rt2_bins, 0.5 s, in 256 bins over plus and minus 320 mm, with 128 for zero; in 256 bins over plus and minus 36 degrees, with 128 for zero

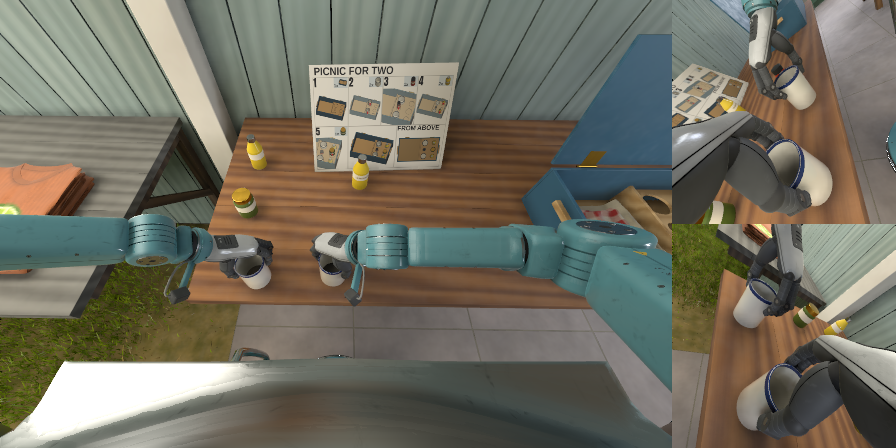R 357 9 72, 0 0 -100, 64 77 0, 60, tips 15 10 124, 21 84 125, 4 85 125. L 352 196 71, 0 0 -100, -50 87 0, 59, tips 15 -9 124, 21 -83 125, 4 -84 125. Base. Head 0 57. Camera 113 0 629, 54 0 -84, 0 -100 0

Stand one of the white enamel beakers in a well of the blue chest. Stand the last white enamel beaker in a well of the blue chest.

0 128 128 132 128 128 128 137 128 128 128 128 128 128 128 127 128 128 128 133 128 128 128 137 128 128 128 128 129 128 128 129 128 128 128 128 128 128
